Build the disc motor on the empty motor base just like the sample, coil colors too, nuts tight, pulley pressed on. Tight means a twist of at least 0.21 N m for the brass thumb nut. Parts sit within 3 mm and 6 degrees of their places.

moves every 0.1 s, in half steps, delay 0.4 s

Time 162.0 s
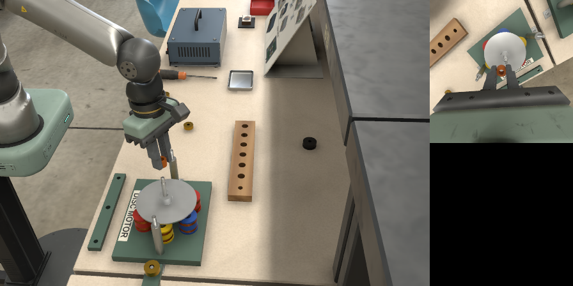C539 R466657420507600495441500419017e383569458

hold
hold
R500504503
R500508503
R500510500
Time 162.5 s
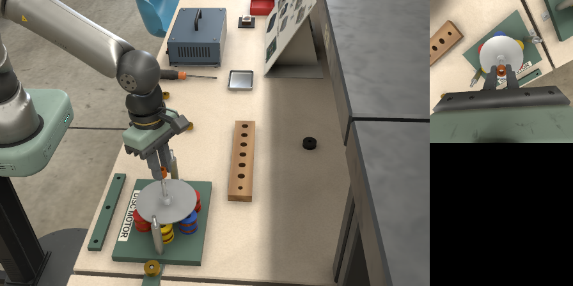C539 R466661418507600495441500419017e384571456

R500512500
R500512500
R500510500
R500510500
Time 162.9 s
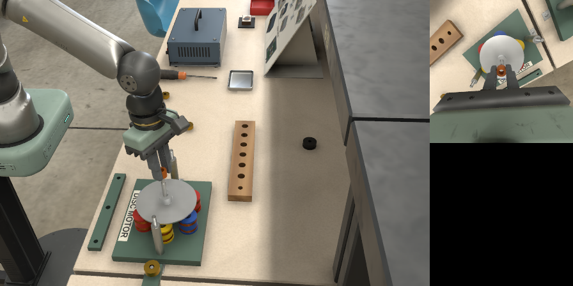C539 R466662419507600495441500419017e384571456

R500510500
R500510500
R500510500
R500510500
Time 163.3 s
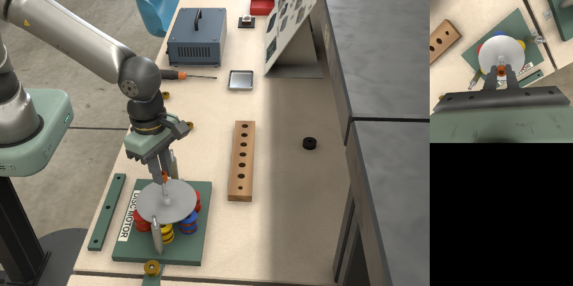C539 R466664419507600495441500419017e385571455

R500510500
R500510500
R500512500
R500512500
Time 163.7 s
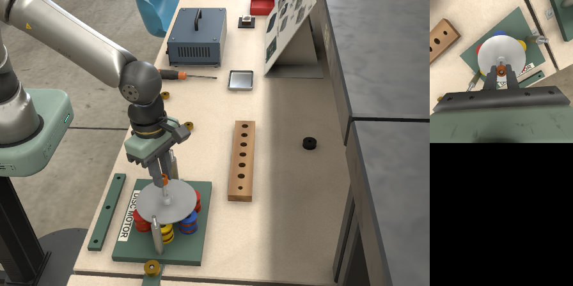C539 R466666419507600495441500419017e385572455

R500510500
R500510500
R500510500
R500510500
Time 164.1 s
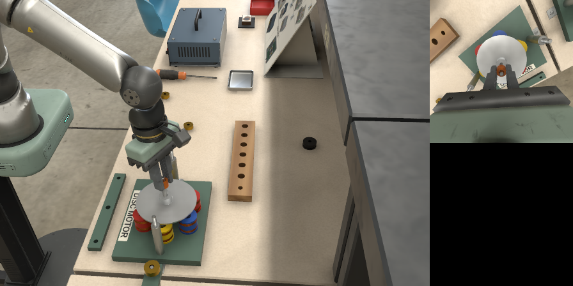C539 R466669419507600495441500419017e386572454

R500510500
R500510500
R500510500
R500510500
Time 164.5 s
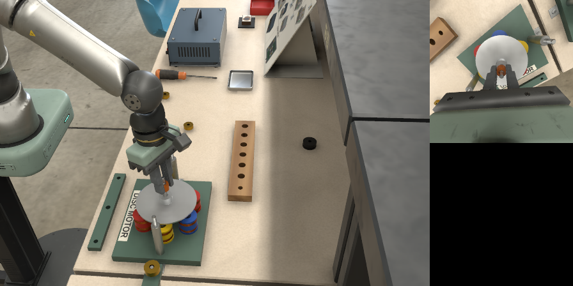C539 R466671419507600495441500419017e387573453

R500510500
R500510500
R500510500
hold
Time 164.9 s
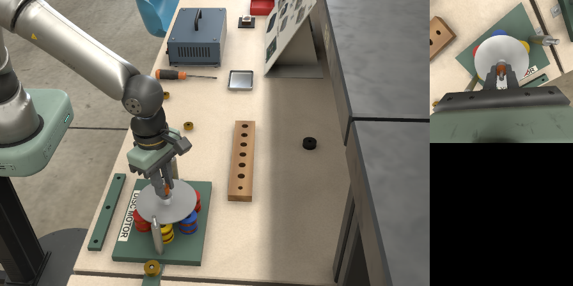C539 R466673419507600495441500419017e387574453

R500502500
hold
hold
R500502500500500500510
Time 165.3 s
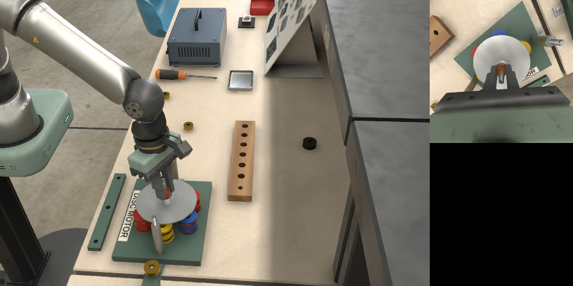C539 R466675419507600495441500419017e388574452

hold
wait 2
R500488500
R500470500
R491458501500504500500
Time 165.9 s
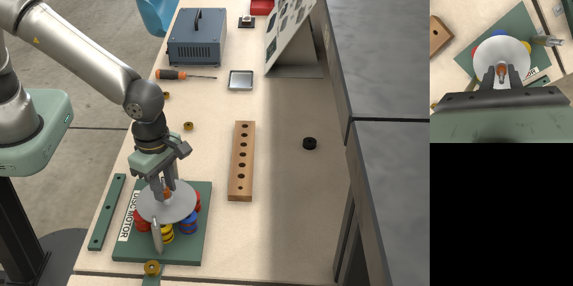C539 R466676419507600495441500419027e388574452

R476460505501512502500
R454472511501526502500
R430494519504544502500
R418512522505558504500
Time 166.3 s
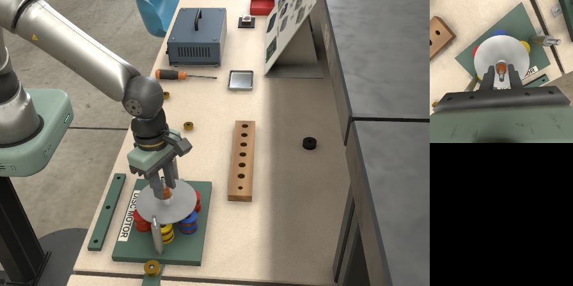C539 R466673419507600495441500419027e387573453

R419524521505562504500e469476529
R425532522505562504518e475482523
R428540520505564504500e482488520
R435554519506562501500
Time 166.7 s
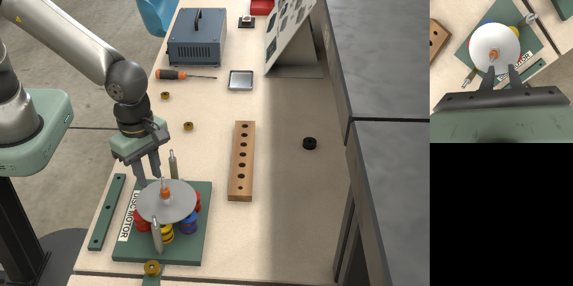C539 R456667421505600495426500433027e381567460

R443570516506560501500
R458570510504546502500
R479560505503524500500
R492540503
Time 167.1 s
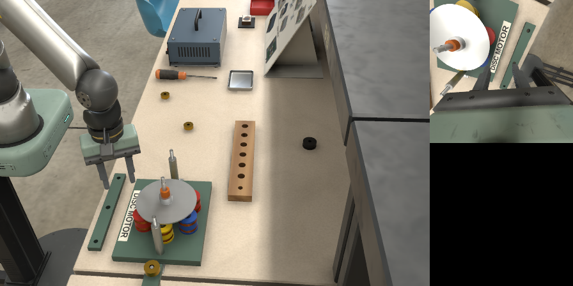C539 R439674426501600497403500476045e376563466

R498518501
hold
hold
hold
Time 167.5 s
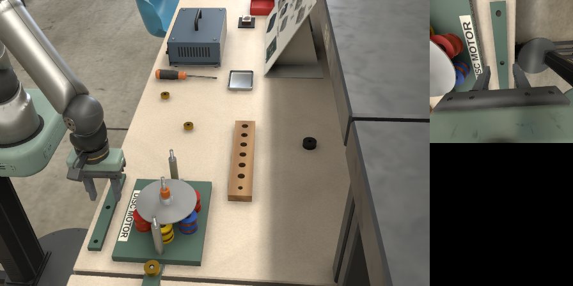C539 R430688428500600500400500509045e378565463

R500514500
R500530500
R502532499
R500524500
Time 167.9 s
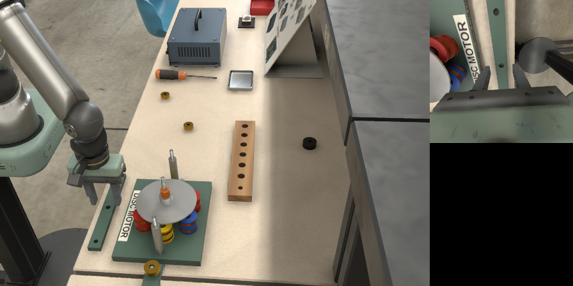C539 R430691428500600500400500509045e379565462

R500512500
hold
hold
R500500500500500500460
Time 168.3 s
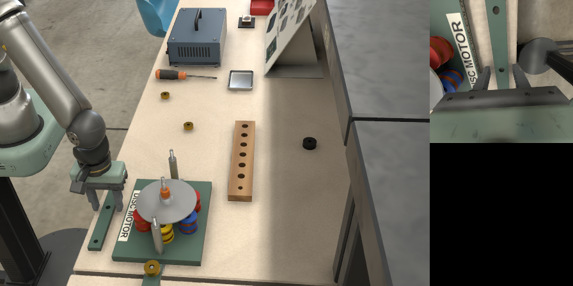C539 R430696428500600500400500509045e381567460

R500500500500500500460
R500500500500500500460
hold
hold
hold
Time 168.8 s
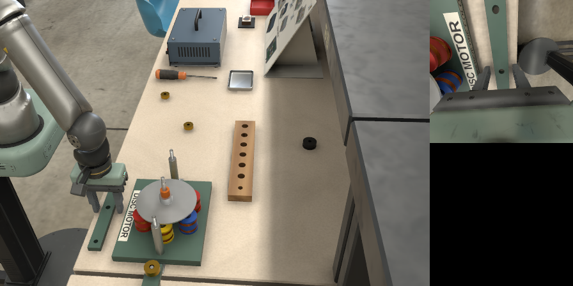C539 R430697428500600500400500509040e382568459

R500480500
R502454499
R504426499
R510408497
R519400496500502500500
R533402491e480484527
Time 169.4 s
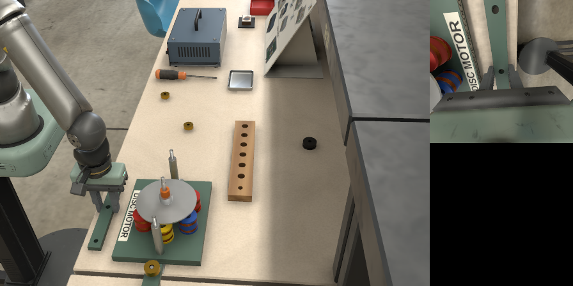C539 R430696428500600500400500509028e381567460

R551412485e496496505
R565426481
R582450478
R594470477
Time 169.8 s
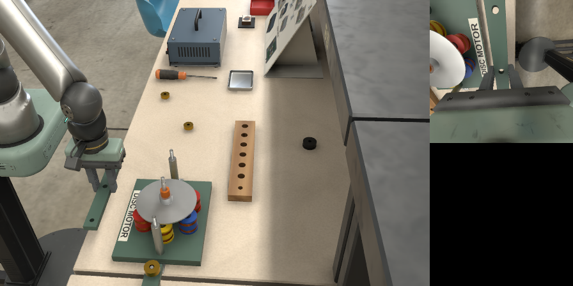C539 R432677428500600500400500510028e375562469

R595486474
R584494477
R558506485
R533514491
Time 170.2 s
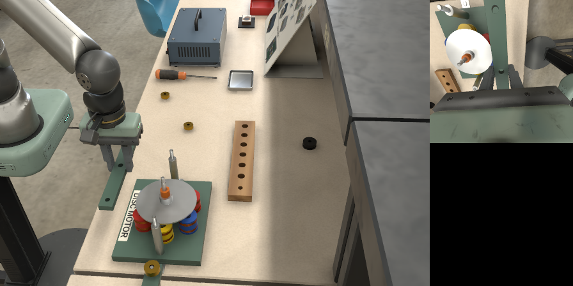C539 R446661424500600500400500510028e377563467

R512510496
hold
hold
R501498502500502500500
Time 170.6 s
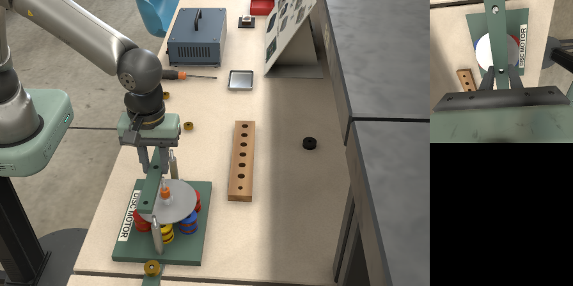C539 R464659419500600500400500510028e389570460

hold
hold
hold
R500504500
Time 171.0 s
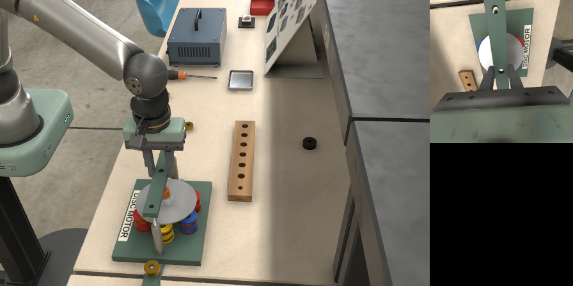C539 R465661419500600500400500510028e390572459

R500508500
R500510500
R500510500
R500510500
R500510500
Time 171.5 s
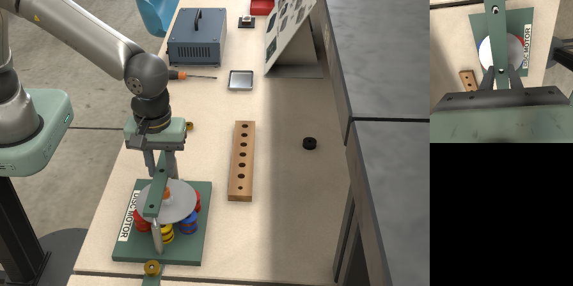C539 R466661419500600500401500511028e391572459

R500508500
R499508498
R499510498
R500510500
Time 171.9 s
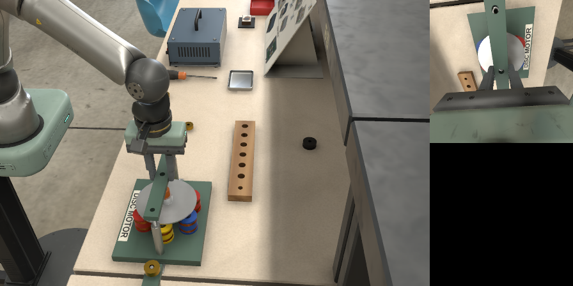C539 R466664419500600500401500511028e391572459

R501510502
R500510500
R499510498
R500508500
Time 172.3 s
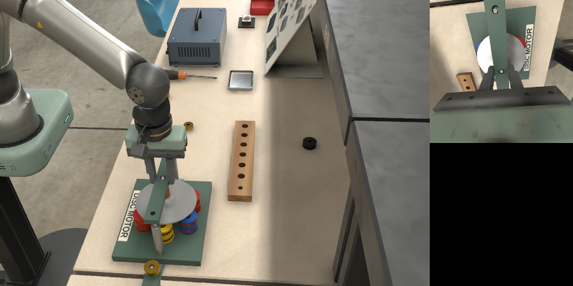C539 R466666419500600500401500511028e392573458

R500508500
R500508500
R500510500e499504491
R500508500
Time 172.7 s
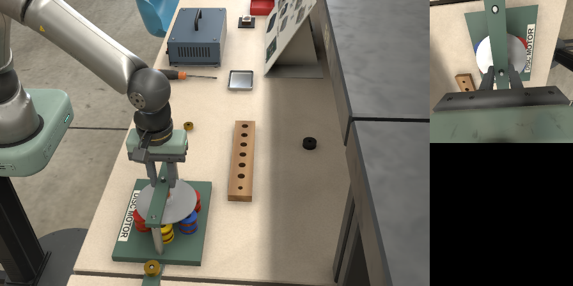C539 R466669419500600500401500511028e393574458

R500504500
hold
hold
hold
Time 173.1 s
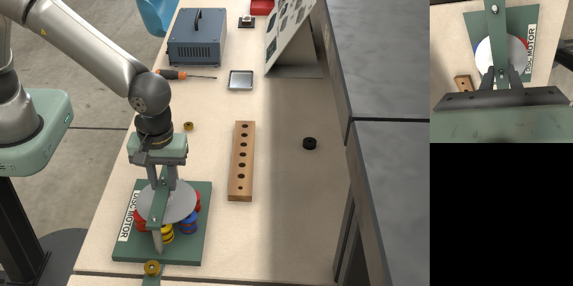C539 R466671419500600500401500511028e393574457

R500502500500500500510
R500502500500500500507
hold
hold
R498488501
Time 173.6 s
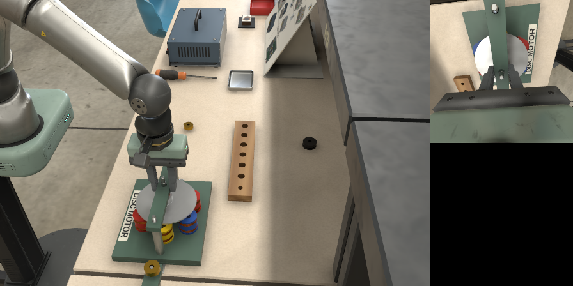C539 R466671419500600500401500511028e393574456

R498468501
R500452510500496500500
R499444526500490500500
R495452551500484500500
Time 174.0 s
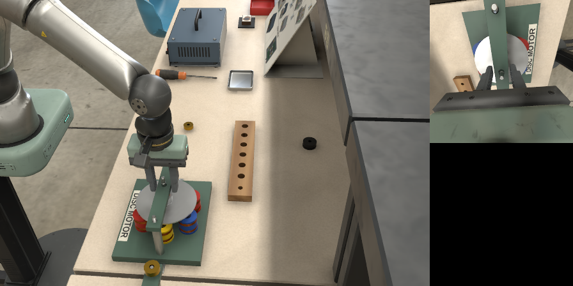C539 R466671419500600500401500511035e393574456

R492470575500476500500
R492490592500470500511
R491506600500466500500
R491516597500464500500
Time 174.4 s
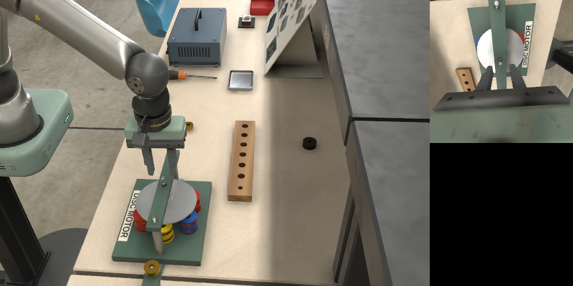C539 R465661423500600500400500506035e390571460

R490522593501464502500e488488524
R491522587501464502500e491492519
R492522585500464500500e494492519
R492522585500464500500
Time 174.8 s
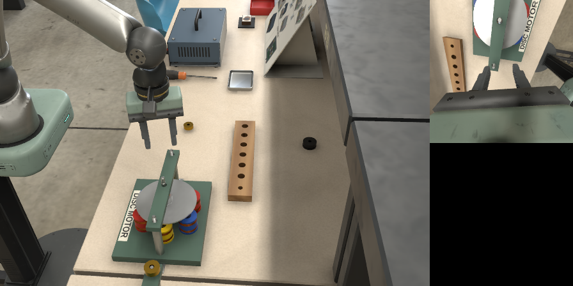C539 R463660443501600500402500482046e385565469

R492522582500464500500
R493520579500462500500
R493520579501462502500
R493520579503464500500
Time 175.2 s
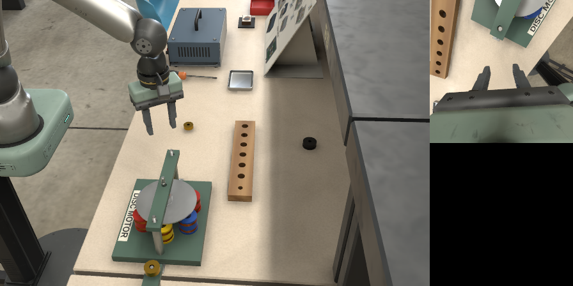C539 R461665463500600500411500455046e383562474

R493522579502464499500
R493520579500464500500
R492522582500464500500
R492522582500464500500
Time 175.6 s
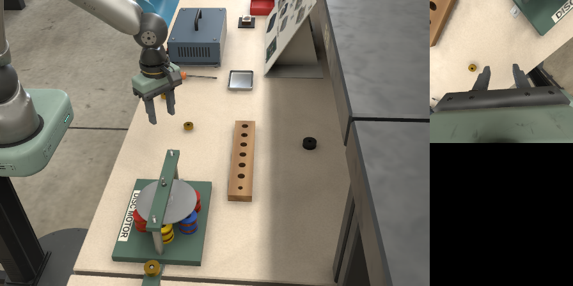C539 R460669480500600500427500432046e384561479

R491522583500464500500e522508506
R492522585500464500500
R493522586500464500500
R492522592500464500500
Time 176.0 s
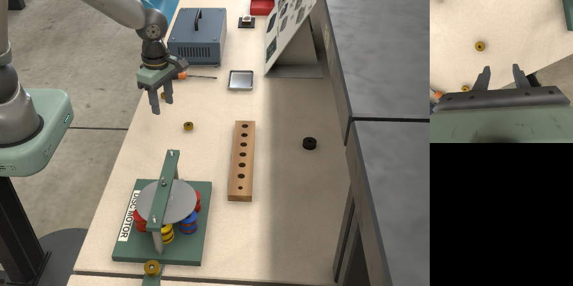C539 R458674498500600500449500414046e386562482

R492524595500464500500
R491528597502464499500
R490530599503466500500
R491532583501474502500e549528524
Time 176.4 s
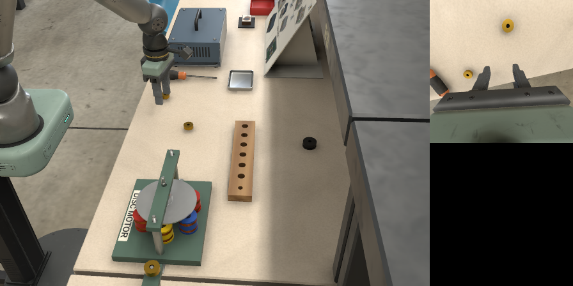C539 R456679518500600499474499403046e392564485

R495534558500482500500
R498528531500490500500
hold
R500502500
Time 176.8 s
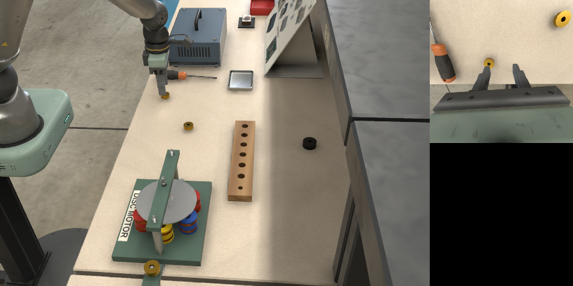C539 R454685539500600500501500400046e402568491

hold
R500500500
R500510500
R500526500
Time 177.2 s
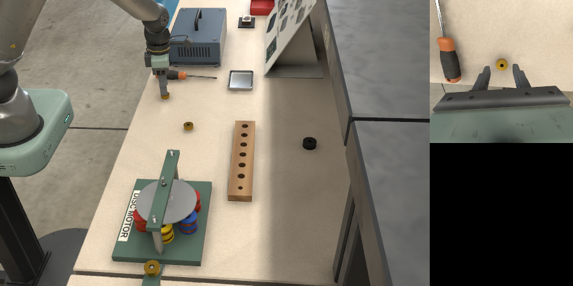C539 R454690545500600500507500400046e408572494

R500534500
R500528500
R500518500
R500508500
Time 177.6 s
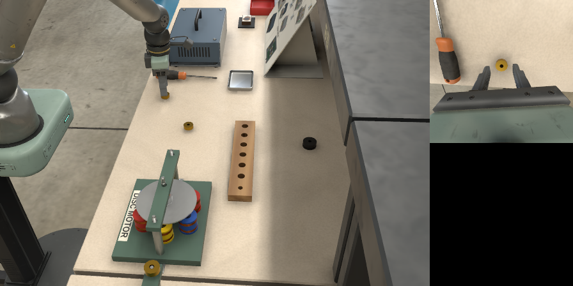C539 R454692545500600500507500400046e408572494

hold
hold
R500500500502500499460
R500500500502500499460
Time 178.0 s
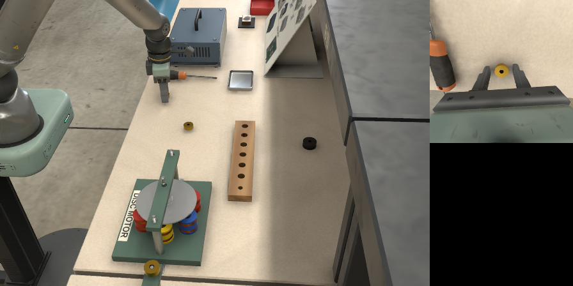C539 R454697545500600500507500400046e412575495

R500500500500500500469
hold
hold
hold
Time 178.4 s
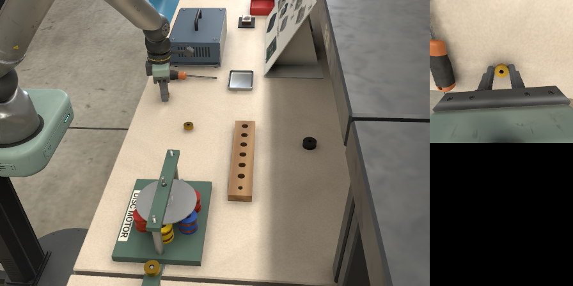C539 R453697544500600500507500400027e412575495

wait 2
R503482493500496500500
R503464480500492500500
R507456451500484500500
R511460423500476500500e464482442
R514464406500468500500e463486435
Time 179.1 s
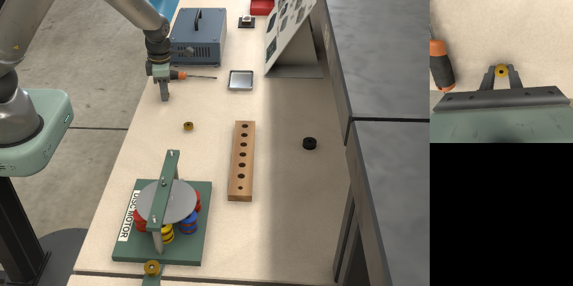C539 R454697545500600500507500400027e412575495

R513468402500464500500e462488441
R512470407498464501500e464490447
R513472412498464501500e467494450
R513474415500464500500e468498452
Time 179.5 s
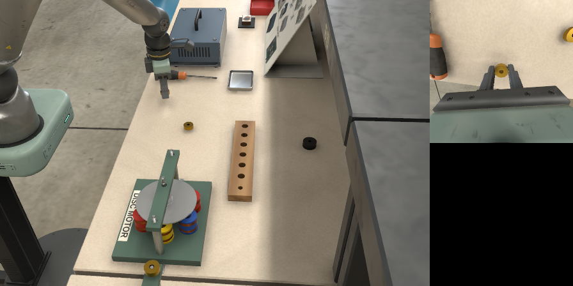C539 R455689534500600500519500402027e405571487

R512474417500464500500e470500455
R510474419500462500500e471502457
R512474420498462501500e474504457
R512474420497464500500e475506459
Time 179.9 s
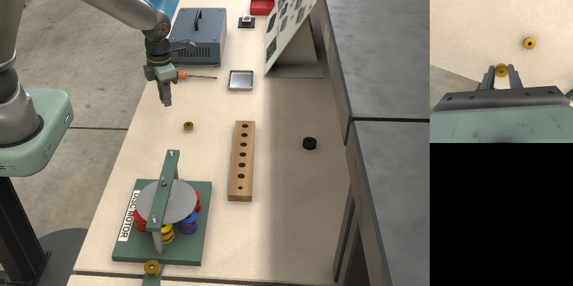C539 R458682514500600500545500411027e397569475

R512476420499464498500
R510474419500464500500
R512474417500464500500
R514474416500462500500
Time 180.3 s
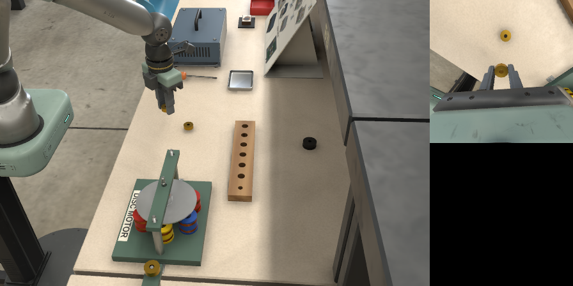C539 R461676496500600500568500427027e390569465

R513472412500462500500
R512470407500464500500
R514470406500466500500e485526454
R515474408497468500500e490528455
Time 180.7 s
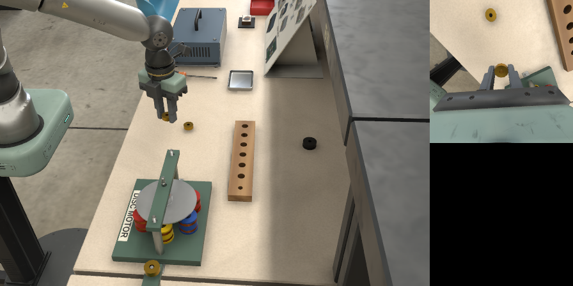C539 R463670477500600500586500449027e385571456

R513482415497472500500
R508498440500482500500
R504510465500492500500
R502510486
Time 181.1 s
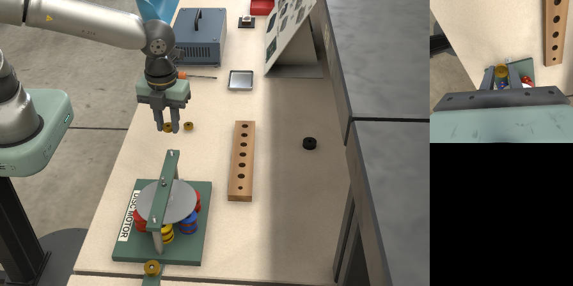C539 R466663457500600501597500475027e381576446

hold
R500500500
R500500500500498500500
R500500500
